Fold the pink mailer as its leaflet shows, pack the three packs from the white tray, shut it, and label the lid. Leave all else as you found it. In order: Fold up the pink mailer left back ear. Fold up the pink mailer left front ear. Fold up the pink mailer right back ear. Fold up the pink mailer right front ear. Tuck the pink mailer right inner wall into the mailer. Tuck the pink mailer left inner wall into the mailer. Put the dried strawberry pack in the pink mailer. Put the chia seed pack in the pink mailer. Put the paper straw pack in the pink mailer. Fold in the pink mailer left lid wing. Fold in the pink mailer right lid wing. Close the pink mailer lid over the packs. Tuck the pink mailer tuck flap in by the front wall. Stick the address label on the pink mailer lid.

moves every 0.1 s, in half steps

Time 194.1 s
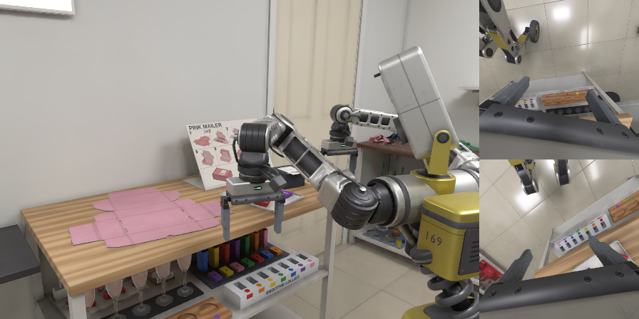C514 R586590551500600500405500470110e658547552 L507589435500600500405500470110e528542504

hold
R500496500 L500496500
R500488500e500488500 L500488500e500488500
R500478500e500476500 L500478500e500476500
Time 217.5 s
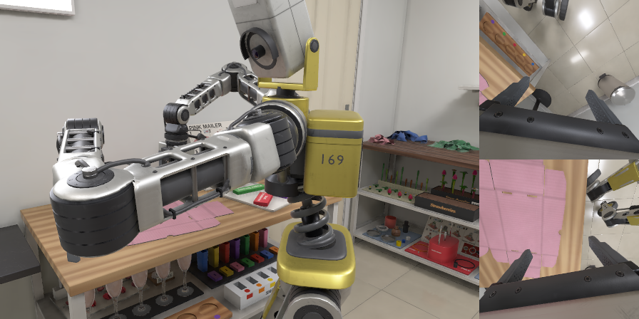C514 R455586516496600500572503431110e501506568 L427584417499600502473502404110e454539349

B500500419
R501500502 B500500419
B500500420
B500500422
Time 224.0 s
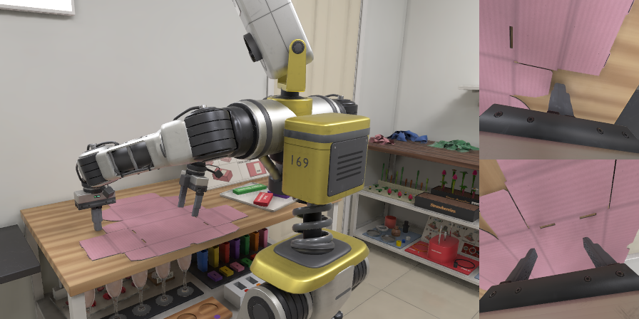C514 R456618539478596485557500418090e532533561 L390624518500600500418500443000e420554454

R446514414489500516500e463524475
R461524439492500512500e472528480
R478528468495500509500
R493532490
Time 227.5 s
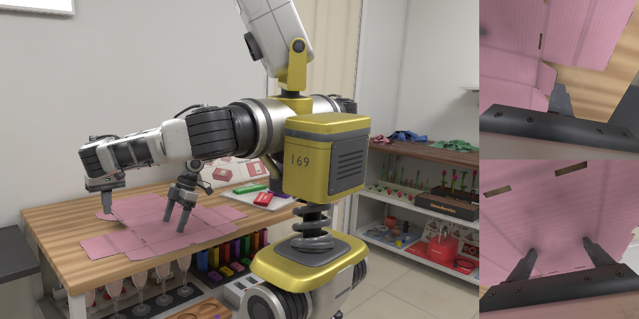C514 R447624525469593479557500418090e525540556 L398611524500600500419500442000e420550456

L545484533512502482500
L544492531515500478500
L544498531515500478500
L544508531517500478500
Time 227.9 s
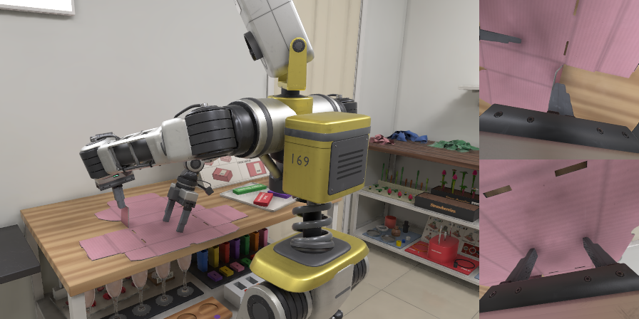C514 R447624525469593479557500418090e525540556 L407610531515598511420518443000e421551456

L545518533516500476500
L541530530516500476500
L536538528517500478500
L529546522513500484500
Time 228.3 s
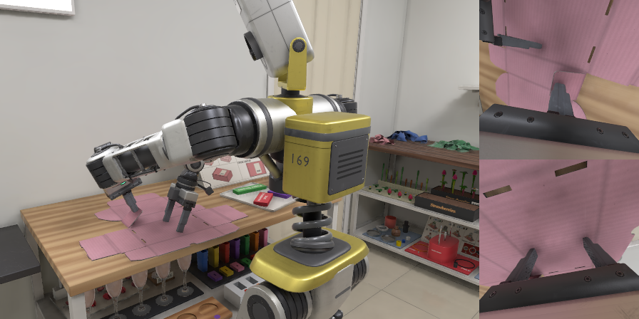C514 R447624525469593479557500418090e525540556 L416616537531592522425538447000e424557457

L523546518508500488500
L516540511
L508530508
L502518504
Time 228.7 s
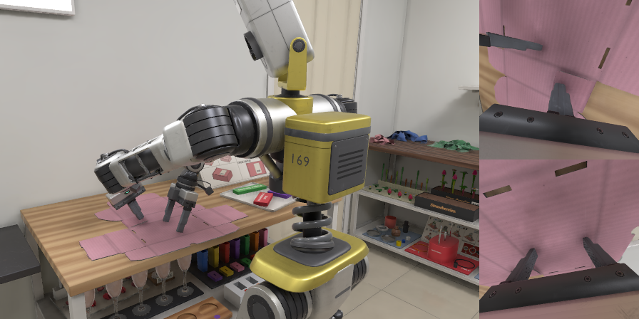C514 R447624525469593479557500418090e525540556 L419623539534591524426542448000e427560460

L501510502
L497494499498500505500
L492474497493500509500
L480450489487498516500
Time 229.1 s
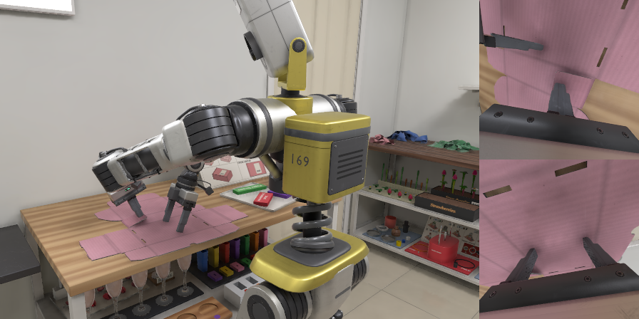C514 R447624525469593479557500418090e525540556 L418620539531592522425538447000e426559460

L470436480485498522500e474456490
L460430474482500525500
L453432468482500523500
L454456459487500516500
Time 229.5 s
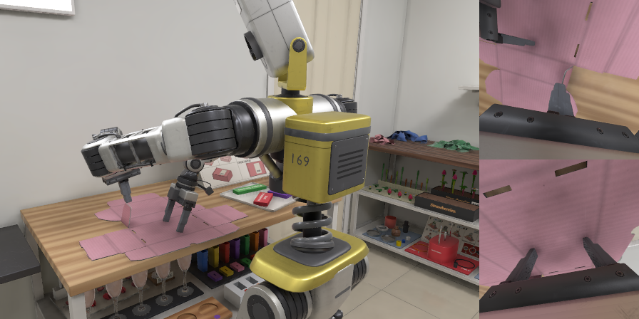C514 R447624525469593478557500418090e525540556 L411606533515598511420518443000e421550458

L457484446493500509500
L468506425495500504500
L481516406495500504500
L504524398496500506500e472506399
